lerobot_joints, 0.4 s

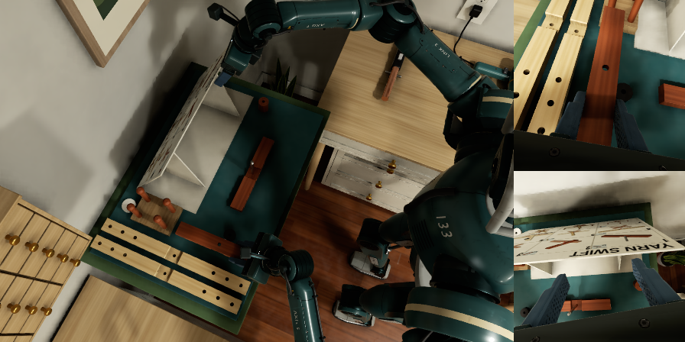R joints 107 27 -87 63 -96 84 33, 655 -181 324, 45 3 -89, 7 -100 0, 80. L joints 38 47 -52 123 21 -79 -123, 499 187 84, 70 -3 -71, -6 -100 -2, 35. Torso joints 468. Base. Camera 375 341 1117, 14 -34 -93, -94 -34 -2
{"right_j1.pos": 106.7, "right_j2.pos": 26.6, "right_j3.pos": -87.3, "right_j4.pos": 63.4, "right_j5.pos": -95.8, "right_j6.pos": 83.5, "right_j7.pos": 33.4, "right_grip.pos": 72, "left_j1.pos": 37.6, "left_j2.pos": 46.6, "left_j3.pos": -52.3, "left_j4.pos": 123.4, "left_j5.pos": 21.4, "left_j6.pos": -79.2, "left_j7.pos": -123.2, "left_grip.pos": 32, "t1.pos": 468.0, "forward.pos": 0.0, "left.pos": 0.0, "turn_left.pos": 0.0}

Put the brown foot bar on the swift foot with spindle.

{"right_j1.pos": 98.5, "right_j2.pos": 44.7, "right_j3.pos": -88.6, "right_j4.pos": 89.6, "right_j5.pos": -103.5, "right_j6.pos": 70.5, "right_j7.pos": 39.4, "right_grip.pos": 44, "left_j1.pos": 45.9, "left_j2.pos": 36.7, "left_j3.pos": -54.1, "left_j4.pos": 130.6, "left_j5.pos": 22.6, "left_j6.pos": -97.9, "left_j7.pos": -118.9, "left_grip.pos": 0, "t1.pos": 468.0, "forward.pos": -0.1, "left.pos": 0.1, "turn_left.pos": 0.0}
